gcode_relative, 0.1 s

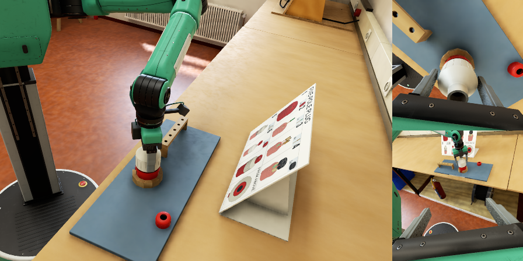R 371 -232 366, 27 80 -54, 94 -34 -4, 110. L 608 298 94, 0 0 -100, 97 -26 0, 77. Camera 1153 49 652, -65 47 -60, 50 86 13

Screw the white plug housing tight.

G4 P0
